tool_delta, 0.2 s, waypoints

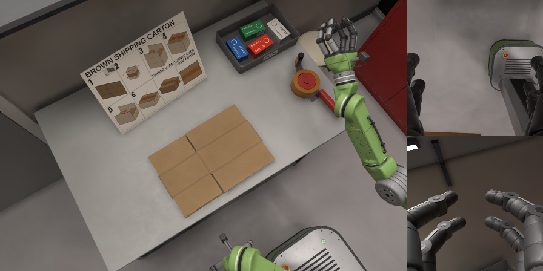R 405 814 641, -20 -35 92, 90 30 31, 32, tips 18 -28 146, 18 20 145, -18 20 145, -18 -20 145. L 118 1127 -32, 0 100 0, 85 0 53, 126, tips 18 74 147, 18 -74 147, -18 -74 147, -18 74 147. Base. Camera 2076, 2 94 33, 100 -2 0

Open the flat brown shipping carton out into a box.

R516469474528513460501t500502501i500506502m500506502r500494502 L500500500500500500500
